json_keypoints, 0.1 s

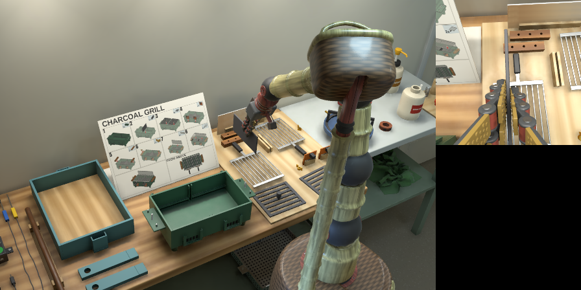R 569 -114 1035, 43 -8 -90, -17 -99 1, 5. Base. Camera -554 1023 2216, 59 -52 -62, -63 -77 5
{"arm": {"points": [517.7, -103.9, 1143.0, 571.5, -101.7, 1035.1, 567.4, -125.9, 1035.3]}, "base": [0.0, 0.0, 0.000]}

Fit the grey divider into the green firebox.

{"arm": {"points": [498.4, -35.5, 1145.8, 552.2, -34.6, 1038.0, 548.7, -54.7, 1038.1]}, "base": [0.0, -0.1, 0.000]}
